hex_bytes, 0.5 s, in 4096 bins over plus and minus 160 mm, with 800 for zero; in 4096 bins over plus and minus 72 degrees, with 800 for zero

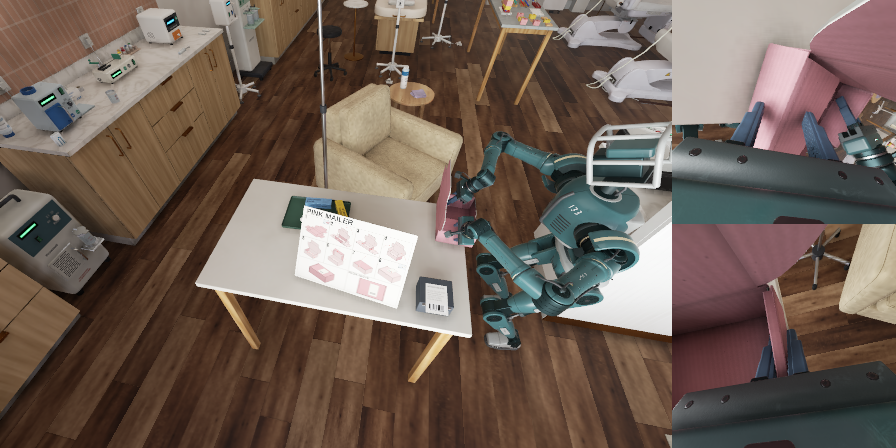R 532 1052 1027, -53 84 13, 22 -1 98, 9. L 506 1008 802, 2 82 57, 4 -57 82, 50. Base. Camera 1929, 0 76 64, 100 0 0

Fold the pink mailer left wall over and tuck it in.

800800800800800800EE88607F18BE9779908C98B7800800800
